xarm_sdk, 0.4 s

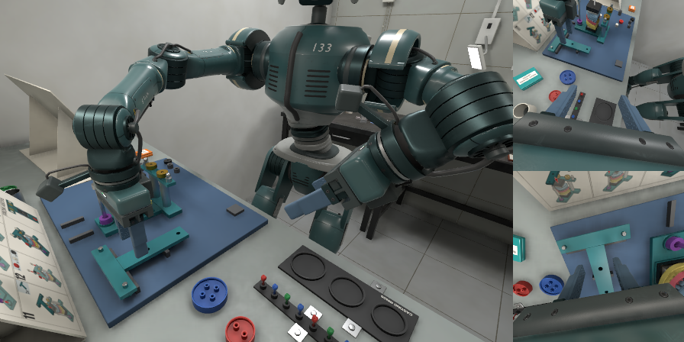R 600 -38 921, 0 0 -100, -12 -99 0, 52. L 449 216 1042, 0 -70 -71, -100 0 0, 76. Base. Camera 759 342 1249, -72 -52 -46, -60 80 3
right.set_servo_cartesian([600.1, -37.8, 920.9, 179.8, -0.1, -7.2])
right.set_gripper_position(401)
left.set_servo_cartesian([448.8, 216.2, 1041.9, -179.7, -44.8, -90.3])
left.set_gripper_position(589)
base.move(0.0, 0.0, 0.0)

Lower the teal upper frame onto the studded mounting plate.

right.set_servo_cartesian([600.1, -37.5, 916.1, 179.8, -0.1, -7.2])
left.set_servo_cartesian([448.7, 216.4, 1041.8, -179.8, -44.8, -90.3])
base.move(-0.1, -0.2, 0.0)
